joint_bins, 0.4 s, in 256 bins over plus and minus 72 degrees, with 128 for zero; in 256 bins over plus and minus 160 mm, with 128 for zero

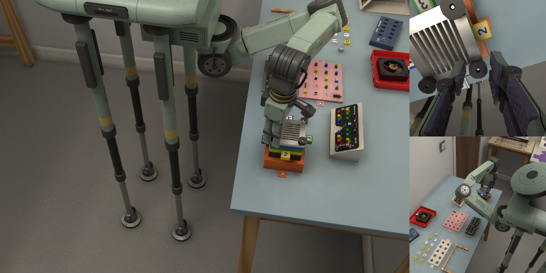R joints -12 117 65 112 56 101 -92, 453 -305 133, 0 0 -100, -30 -95 0, 31. Torso joints 548. Base. Camera 443 -1081 1025, -15 63 -77, 98 22 0

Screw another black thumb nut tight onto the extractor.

130 125 127 128 130 131 60 39 127 128 128 128
